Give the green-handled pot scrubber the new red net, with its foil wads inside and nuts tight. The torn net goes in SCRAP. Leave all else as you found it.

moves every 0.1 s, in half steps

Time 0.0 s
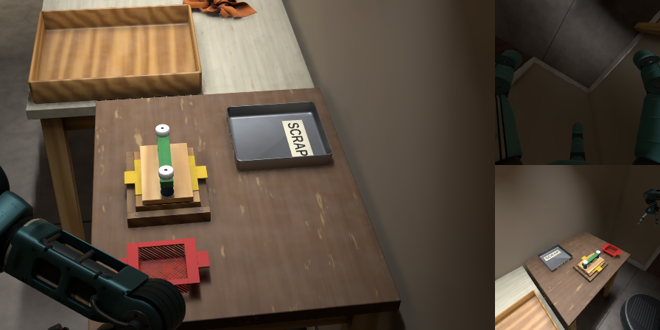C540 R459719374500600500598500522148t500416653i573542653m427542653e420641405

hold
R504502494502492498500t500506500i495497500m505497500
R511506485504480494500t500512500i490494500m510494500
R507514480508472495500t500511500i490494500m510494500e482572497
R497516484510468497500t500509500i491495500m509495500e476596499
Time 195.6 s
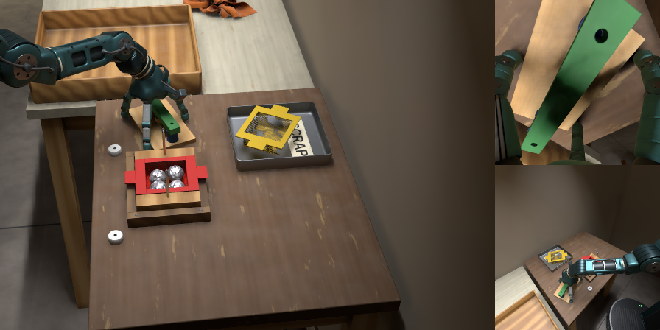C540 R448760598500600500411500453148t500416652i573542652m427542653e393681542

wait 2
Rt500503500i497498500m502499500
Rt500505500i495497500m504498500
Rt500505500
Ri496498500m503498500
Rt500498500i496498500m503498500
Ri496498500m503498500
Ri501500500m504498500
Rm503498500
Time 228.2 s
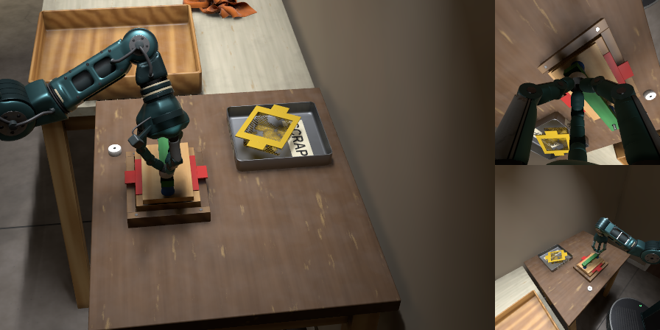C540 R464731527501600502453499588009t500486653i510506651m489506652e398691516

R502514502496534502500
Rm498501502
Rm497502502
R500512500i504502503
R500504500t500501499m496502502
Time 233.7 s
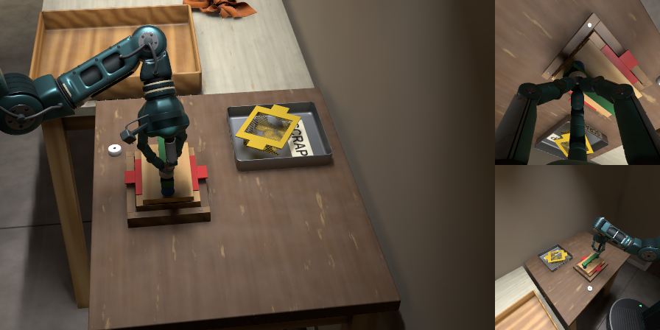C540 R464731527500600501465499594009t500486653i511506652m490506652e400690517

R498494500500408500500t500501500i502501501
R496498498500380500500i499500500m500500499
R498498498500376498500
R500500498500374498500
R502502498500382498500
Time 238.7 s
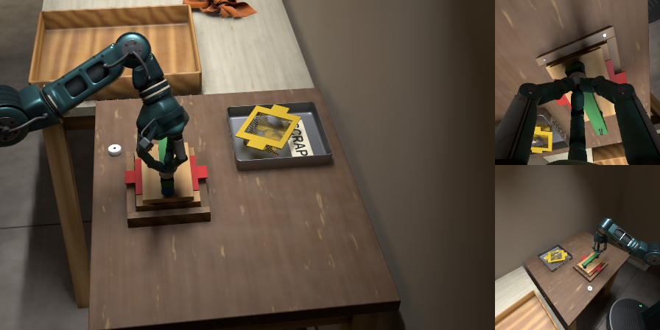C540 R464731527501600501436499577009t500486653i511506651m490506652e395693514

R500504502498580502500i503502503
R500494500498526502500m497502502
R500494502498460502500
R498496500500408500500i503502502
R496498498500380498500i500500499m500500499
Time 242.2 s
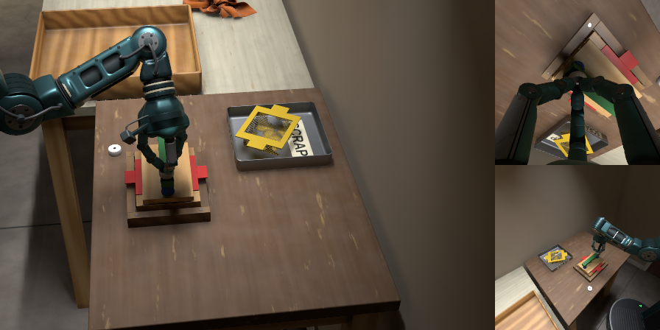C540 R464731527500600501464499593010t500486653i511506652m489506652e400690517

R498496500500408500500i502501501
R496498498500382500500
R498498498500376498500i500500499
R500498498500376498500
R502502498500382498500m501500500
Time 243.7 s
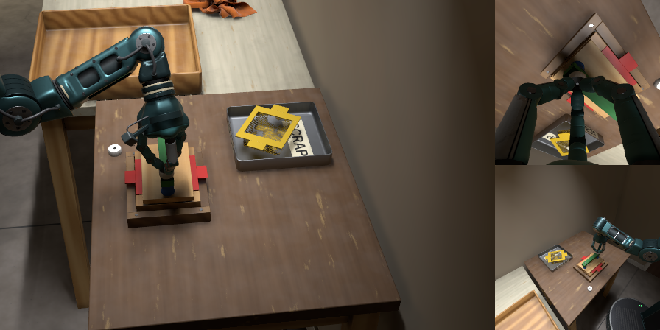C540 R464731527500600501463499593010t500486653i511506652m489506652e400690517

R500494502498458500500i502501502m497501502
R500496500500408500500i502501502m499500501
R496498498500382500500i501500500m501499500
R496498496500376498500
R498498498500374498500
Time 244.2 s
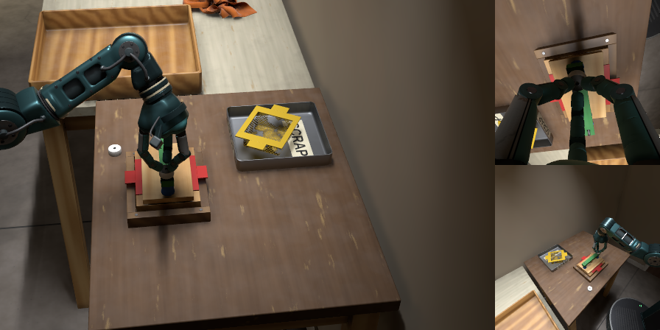C540 R464731528499600501410499544012t500486653i512507653m487507653e391696511

R502502498500382498500i500500499
R504510500500424498500
R502520500500478498500
R498516500500544500500
R498516500500594502500
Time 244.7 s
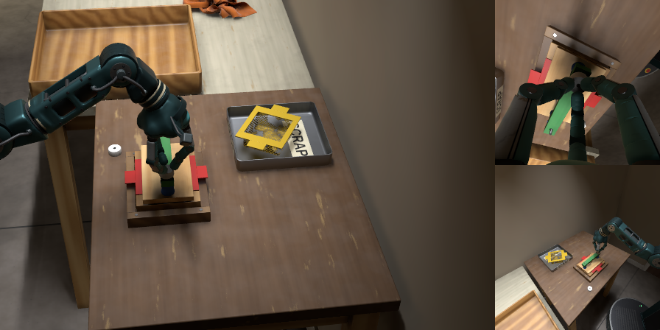C540 R464731527501600501400501502010t500486653i512507652m489507652e388698508

R500516502500622504500
R502516502500628502500
R500514502498630502500i501501502
R500514502498622502500m498501502
R502514502498580502500
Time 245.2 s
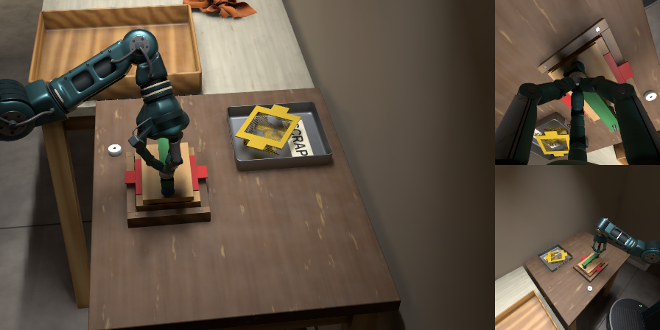C540 R464731527501600501453499588009t500486653i511506651m489506652e398691516

R500514500498534502500
Ri502501503m497502502
hold
hold
R502506502i503502502m497502502
R502496502498494500500i504502502
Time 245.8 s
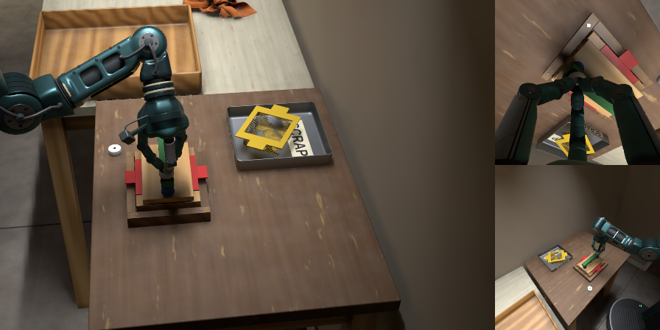C540 R464731527500600501466499594009t500486653i510506652m489506652e400689517

R502496502498452500500
R500498500498406500500
R496498498500380498500i500500499m501500499
R496498496500376498500
R498498498500376498500i499499499
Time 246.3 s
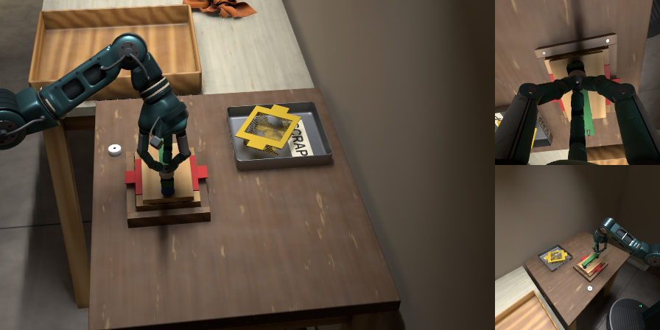C540 R464731528499600500410499544012t500486653i513507653m487507653e391696511

R502502498500384498500
R504510500500424498500
R502518500500478500500
R498516500502544502500
R496516500500594502500
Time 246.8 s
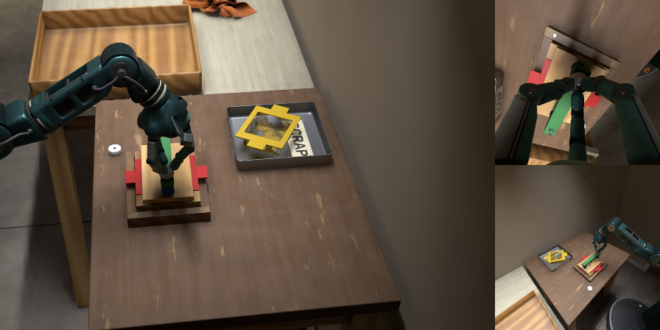C540 R464731527500600501400500502010t500486653i511506652m488507652e388697508

R498514502500622502500m500500501
R500514502498628502500
R502514502498630502500
R502512502498622502500i502501502
R500504500498580500500m498501502
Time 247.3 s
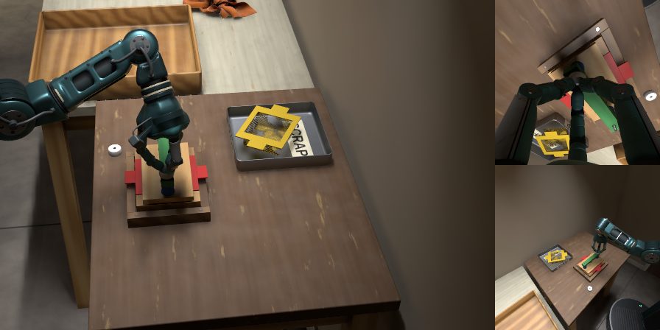C540 R464731527501600501453499588009t500486653i510506651m490506652e398691516

R500496500498526500500i503502503
R500494500498458502500
R500496500498408500500m498501501
R496498498500382500500
R496498498500376498500i501501500m500500499
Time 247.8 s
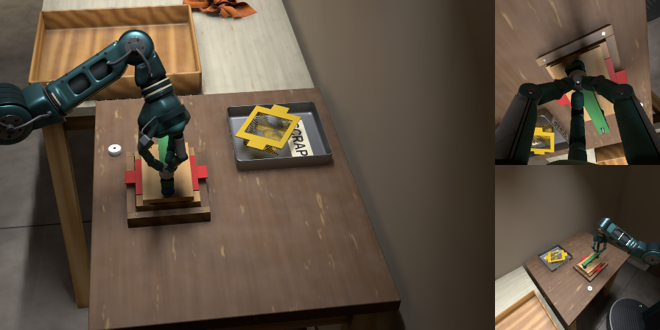C540 R464731528499600501422499563012t500486653i513507654m487507653e393694513

R500500498500374498500i500500499
R502502498500382498500
R504510500500424498500i499499499
R502516500500478498500
R498516500500544502500
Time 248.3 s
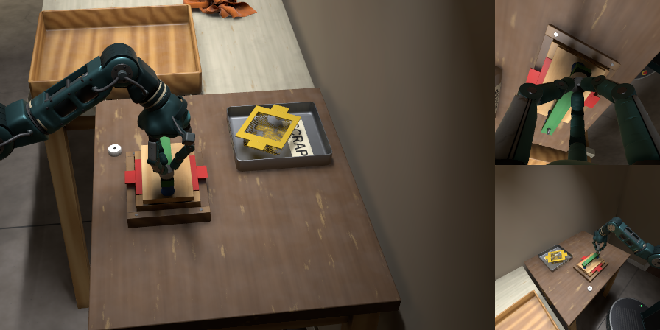C540 R465731527501600500400501492011t500486653i512507652m488507652e388698507

R496516500500594502500
R498514502500622502500m500500501
R500514504500628502500
R500514504500630502500
R500512502498622502500i502501502
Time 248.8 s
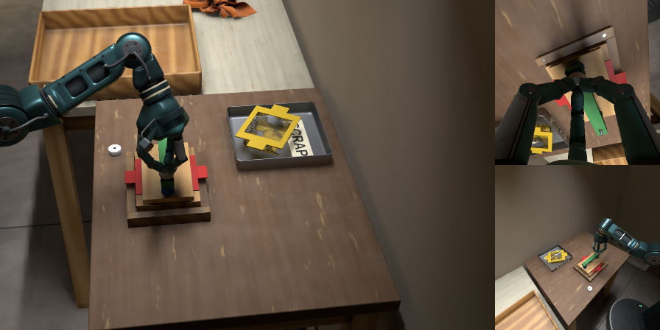C540 R464732527500600501428499569009t500486653i510506651m489506652e395693514

R502504502498580502500i503502502
R502496500498526502500m498501502
R500494500498458500500i504502502
R498496500498408500500
R496498500500382500500i500500499
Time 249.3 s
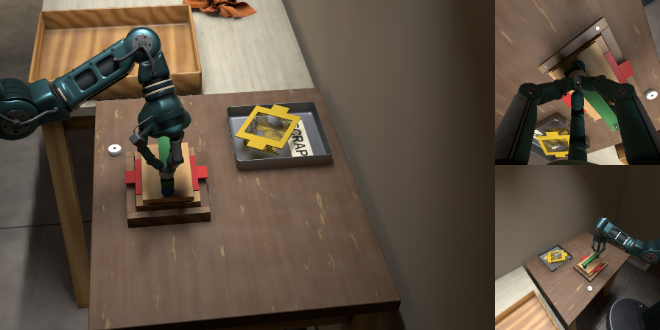C540 R465731528500600501437499578012t500486653i513508653m488507653e396692515

R498498498500376498500i499499499m500500499
R500500498500374498500
R502502498500382498500
R502510498500424498500
R500516500500478498500
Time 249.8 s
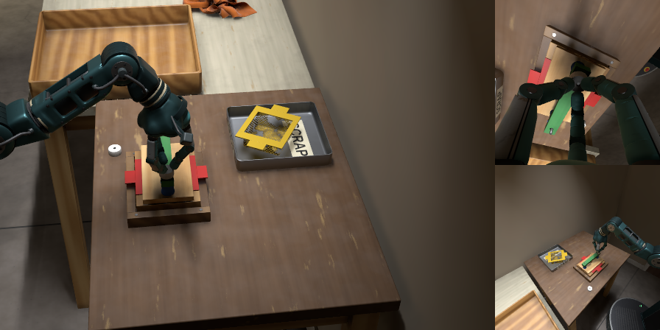C540 R465731527500600500400500492011t500486653i512507652m488507652e388698507

R498516500500544500500
R498516500500594502500
R500514502500622504500
R500514502500628502500i501501502
R500514502498630502500m499501502
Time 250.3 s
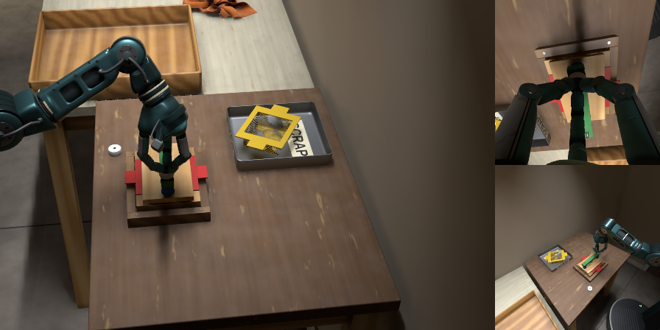C540 R464732527500600501420500560009t500487653i511506651m489506651e393695513

R500512502498622502500i502501502
R502504502498580502500
R500496502498526500500m498501502
R500494502498460500500i503502502
R500496500498408500500m498501502
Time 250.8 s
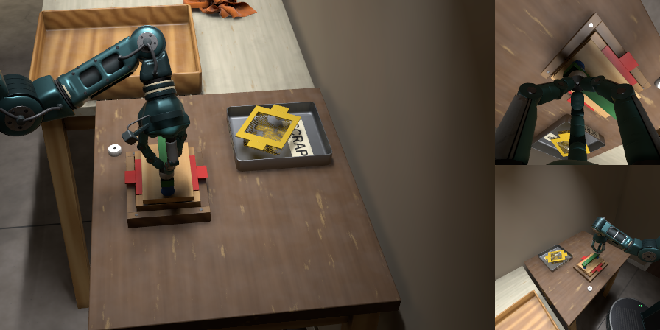C540 R465731528500600501454499589011t500486653i512507653m488507653e398691516

R496498498500382500500i501500500m499500500
R496498496500376500500i499500499m500500499
R500500498500374498500
R502502498500382498500
R502510500500424498500
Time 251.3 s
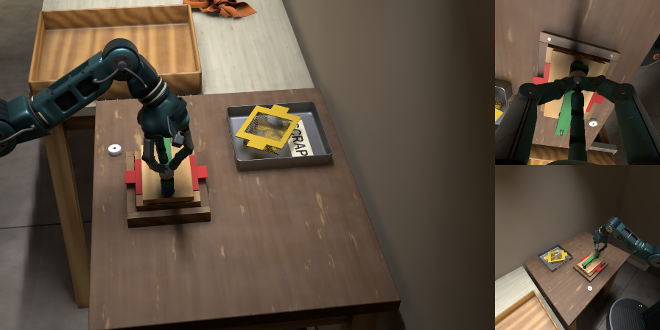C540 R464731527500600500400500503011t500486653i512507652m488507653e389697508

R502516500500478498500
R498516500500544500500
R498516500500594502500
R500516502500622504500m500500501
R502514502500628502500
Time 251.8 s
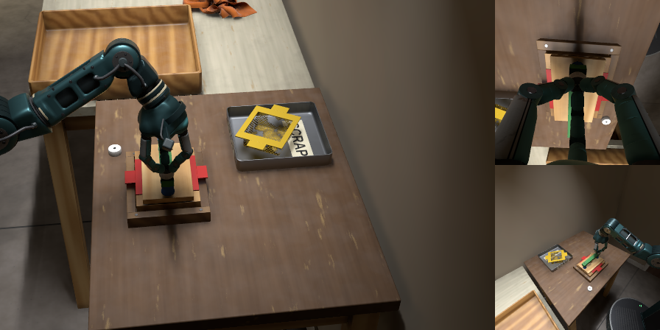C540 R464732527500600501409500542010t500486653i511506651m489507652e391696511

R500514502498630502500i501501502
R500512502498622502500m499501502
R500504500498580502500i502501502
R500496500498526500500
R500496500498460500500t500500499m498501501
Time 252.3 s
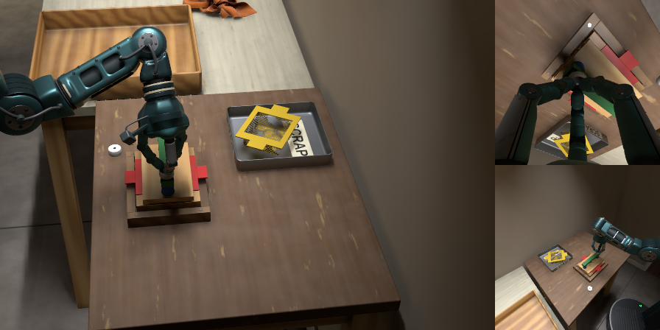C540 R464731527500600501465499594009t500486653i511506652m489506652e399690517

R500496500498408500500m498501501
R496498498498380500500m499500500
R496498498500376500500i500500499
R500500498500376498500m500500499
R504502498500384498500
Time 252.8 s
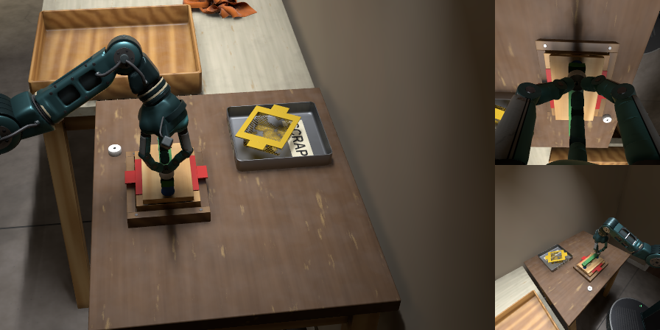C540 R464731527499600500403499523012t500486652i512507652m488507653e390697510

R502510500500424498500
R500516500502476500500
R498516500500544500500
R498516500500596502500t500500501
R500514502500622502500i501500501m500500501
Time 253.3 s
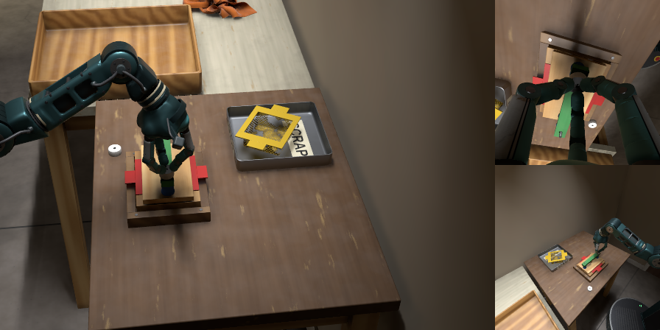C540 R464732527501600501402500521010t500486652i511506651m489506651e389697509

R500514502500628502500i501501502
R500514502498628502500m499501502
R500514502498620502500i502501503
R502514502498580502500m498501502
hold
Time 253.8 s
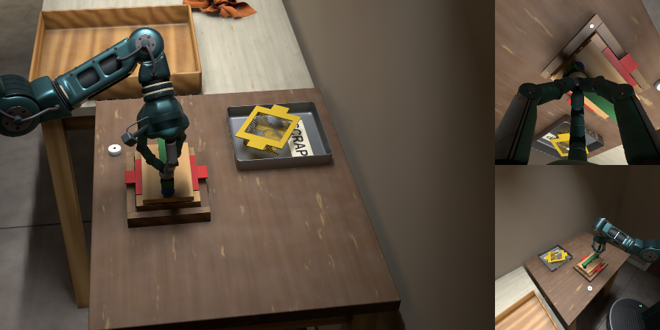C540 R464732527501600501463499593009t500486653i511506652m489506652e399690517

R502514500498508502500
Ri503502502m497502502
R504502502500500500500
Ri504502503
Rm496502502
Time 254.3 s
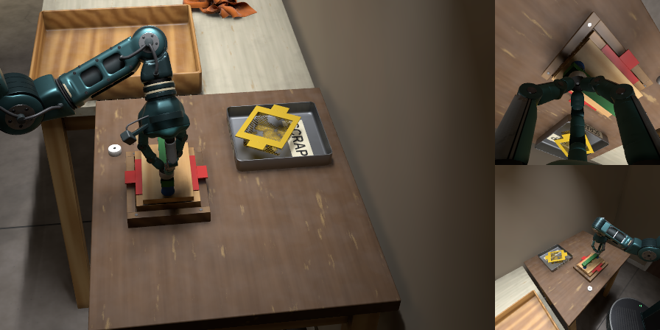C540 R464731527500600501465499594010t500486653i511507653m489507653e400689517

hold
hold
R500500502500500500500i503502501m501499499
hold
R502502500m502499499
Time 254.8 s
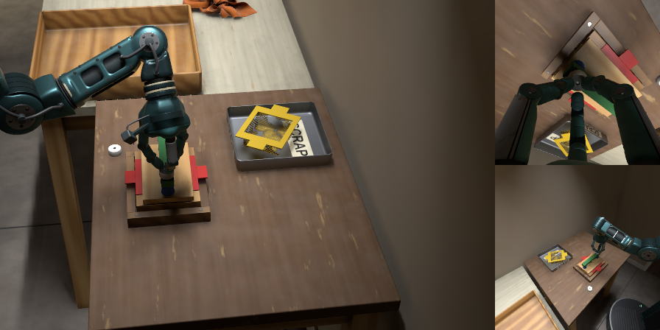C540 R465731528500600501464499593013t500486653i513507654m487508653e400689517

hold
hold
R500500500500500500500i501500500
hold
hold
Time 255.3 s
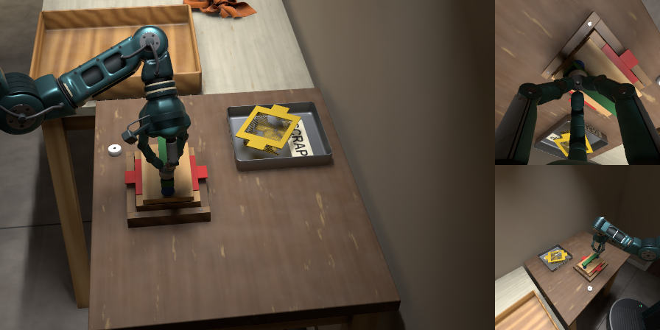C540 R465731528500600502464499593013t500486653i514508653m488507653e400689517

Ri499499499
R498502500t500497499i502501499m497502499
R498510500498504500500t500491499i506504499m492504499
R498516498498506500500t500486500i511507500m488507500
R498514498498504500500t500488500i513508501m489506500
Ri515509502
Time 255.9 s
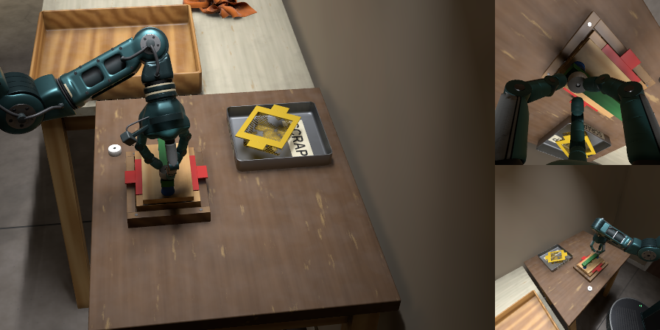C540 R465732527500600501467499594030t500473652i515509649m478513652e400689517

Ri516509504m497502500
Ri517510505
Ri503502501
R498492502500498498500i496498500
R496472504500494500500
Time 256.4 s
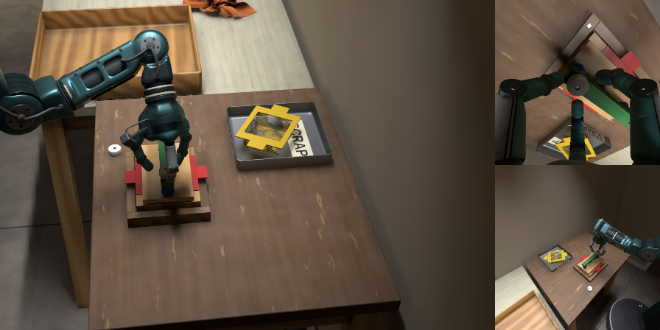C540 R464733527500600500466500594045t500471652i529517653m475514652e400690517

R491460513500484500500
R478466533500464500500i498499500
R463484552500444500500
R453496561500430500500
R452502563500426500500
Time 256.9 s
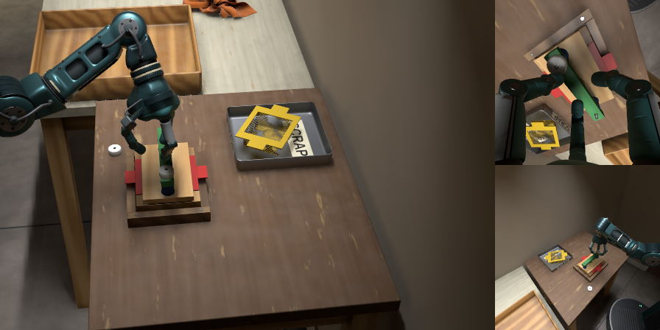C540 R458727537500600500435500576042t500471652i526515652m475514652e393693519

R452504565500426500500
R454504565500426500500
R454504565500426500500
R452504563502426500500
R452504565502426500500
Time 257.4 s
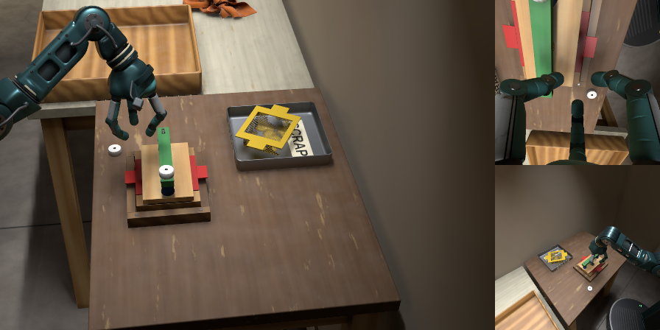C540 R447728552500600499403500526042t500471652i525515652m475514652e382698519

R452512567502428500500
R448536571500434500500
R448560569500446500500
R453582561500470502500
R465586546502490502500
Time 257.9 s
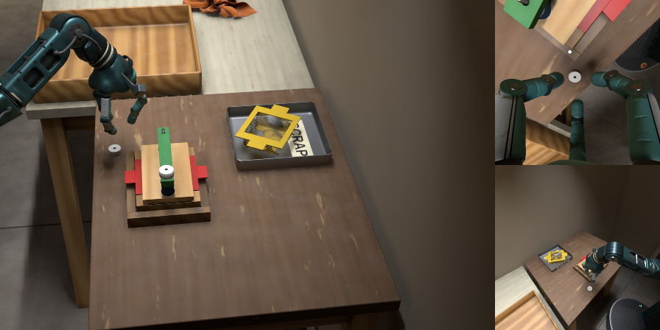C540 R434736569501600499405500470042t500471652i525515652m475514652e374700518

R476570531
R485546521
R495522510
R498508502
hold
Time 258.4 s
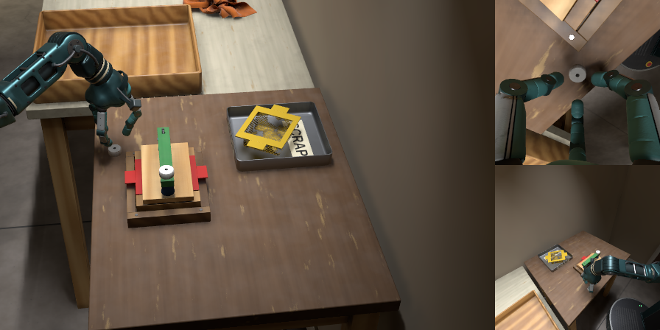C540 R429750576500600500405500469042t500471652i525515652m475514652e372701518

hold
R500520500
R500540502
R500546502
R500540502
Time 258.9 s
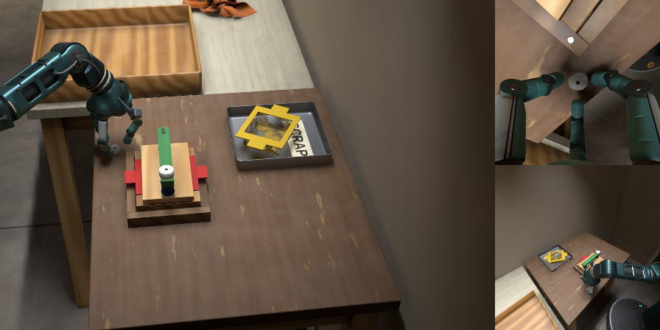C540 R429757576500600500405500469042t500471652i525515652m475514652e372701518

R500530500
R500520500
R500510500
hold
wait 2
Rt500504500i496498500m504498500
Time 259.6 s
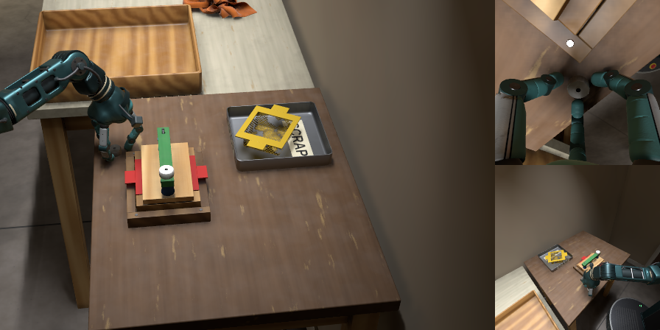C540 R429761576500600500405500469042t500471652i525515652m475514652e372701518

hold
Rt500504500i496498500
Rt500504500i496498500m504498500
Rt500504500i496498500m504498500
Rt500504500i496498500m504498500
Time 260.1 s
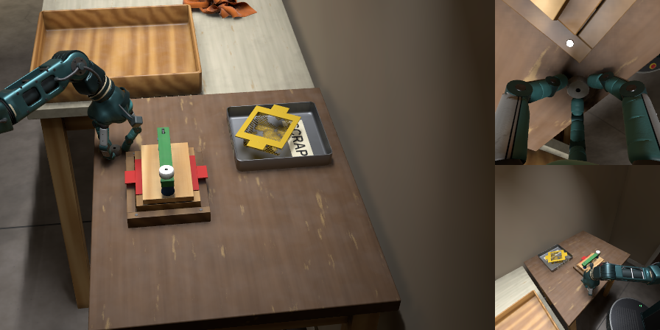C540 R429761576500600500405500469029t500477652i520512652m480511652e372701518

Rt500504500i496497500m504498500
Rt500501500i499499500m501500500
Rt500504498i494496497m506497497
Rt500508496i489494494m511494494
Rt500510495i486492492m514492493
Rm513493494
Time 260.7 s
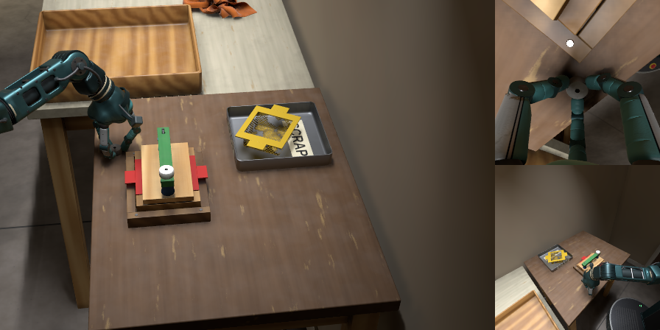C540 R429761576500600500405500469024t500479652i518510652m482510652e372701518

R500494500i487493494
R500484498
R500470500
R500460500
R502440500
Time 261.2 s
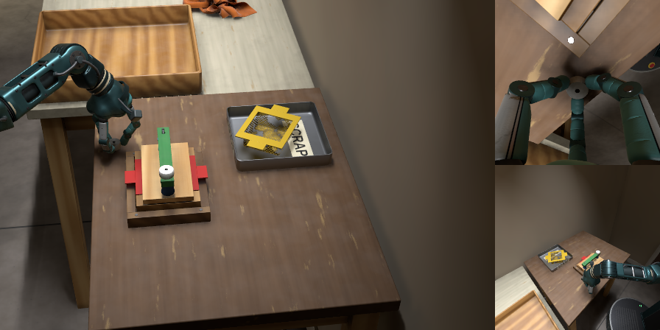C540 R429755576500600500405500469024t500480651i518510652m483510652e372701518

R504414498
R519396491
R543394481498498500500
R570404468498496500500
R590420461500494500500
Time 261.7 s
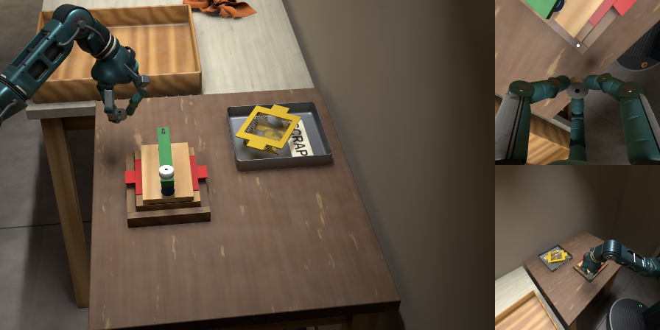C540 R435733573500600500405500468024t500480651i518510652m483510652e378698521

R596442456500494500500
R590466459
R576484466500498500500
R557496475500498500500
R533500484
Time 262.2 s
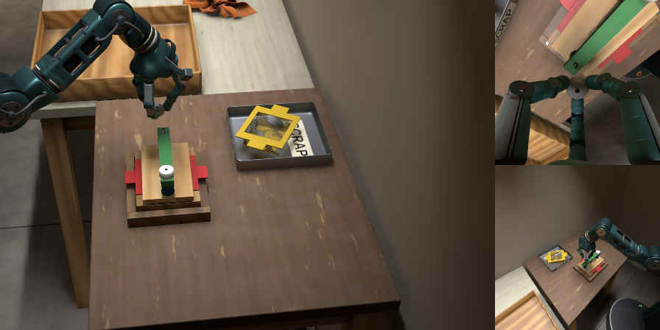C540 R458723563500600500407500464024t500480651i518510652m483510652e392692522

R514502493
hold
hold
hold
R500514500
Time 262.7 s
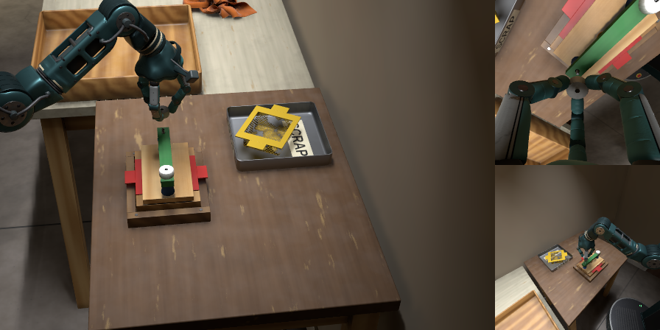C540 R459723562500600500407500464024t500480651i518510652m483510652e393692522

R500528500
R498536500
R500534500
R500528500
R500522500
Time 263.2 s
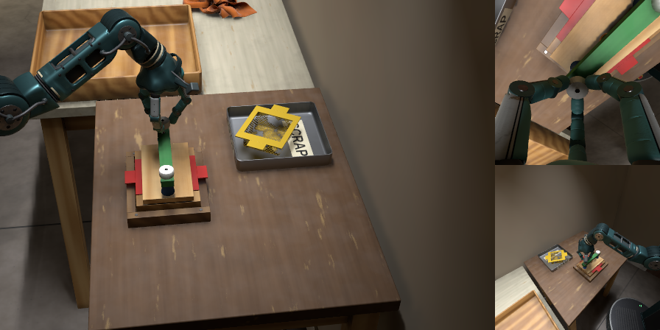C540 R459731562500600500407500464024t500480651i518510652m483510652e391693520

R500516500
R500512500
R500510500
R500510500
hold
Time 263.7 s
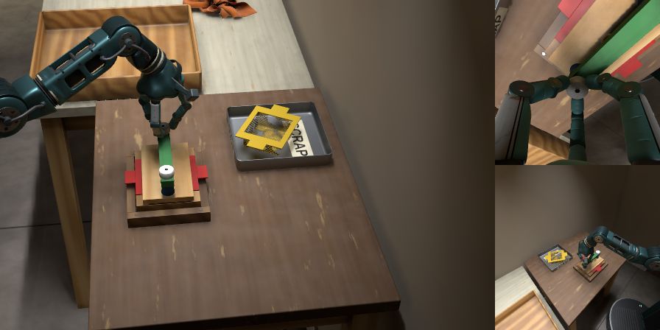C540 R459734562500600500407500464024t500480651i517510652m483510652e390694520

R500502500
hold
hold
hold
R500502500500526500500
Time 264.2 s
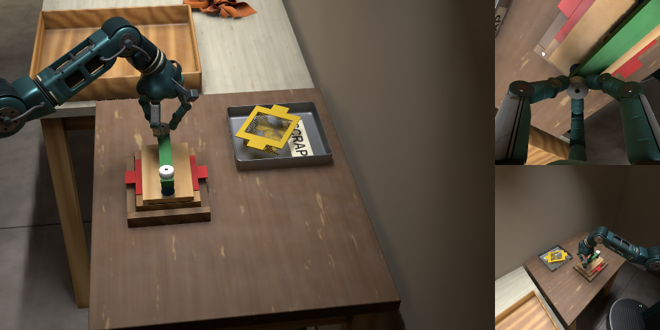C540 R459734562500600500407500464024t500480651i518510652m483510652e390694520

R500502500500554500500
R500502500500574500500
R498502500498582500500
R498502500498586500500
R498502500500588500500
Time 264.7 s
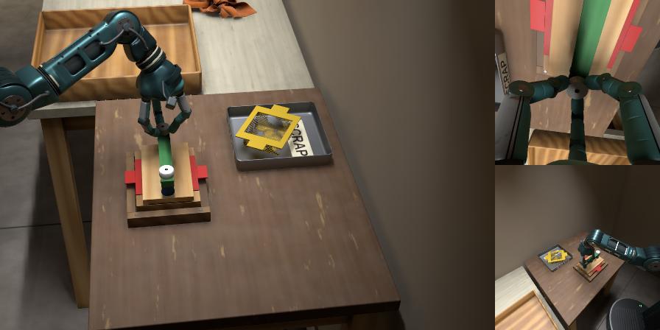C540 R459734562500600500403500524024t500479651i517510652m483510652e392691526

R498502500500590500500
R498502500500588500500
R498502500500588500500
R498502502500584500500
R498502502500568502500
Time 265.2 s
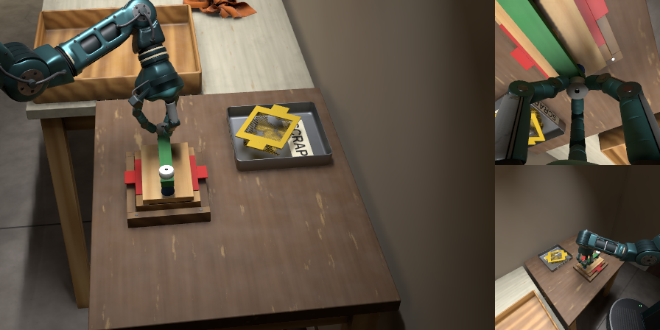C540 R459734562501600500449500586024t500479651i517510652m483510652e399682534

R498502500500548502500
R498502500500526500500
Ri488493494m512492494
Rt500509497m512492494
R498502500500498502500m512492494
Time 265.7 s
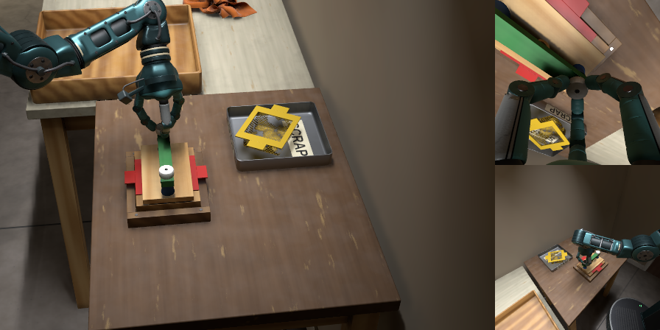C540 R459734562501600500470501595024t500479651i517510652m482510652e402678536

Rm512491494
Rt500509496m512491493
R500500500500500500500m512491493
Rm512491493
Rm512491493
Rm512491494
Rt500508497i490494495m510493495
R498500500t500503499i496497498m504497498
R498502502t500499500i501500500m499500500
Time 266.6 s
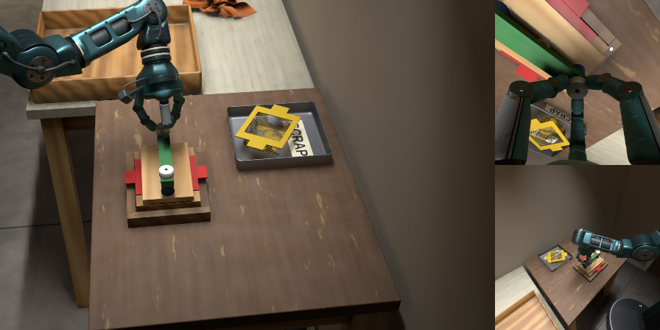C540 R459734562501600500469501595026t500479652i518510652m482511652e403678536

Rt500499500
Rt500498500i501501500m499501500
Rt500498500i502501500m498501500
hold
R500500500500498500500
hold
R500496500i501501500
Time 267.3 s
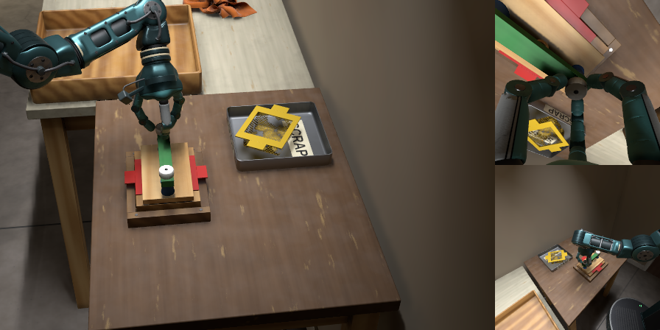C540 R459734562500600500469501595031t500476652i520512652m479512652e402678536

R500494500t500499500i502501500m499500500
R502484500
R502474502m499501500
R502478502
R502490502
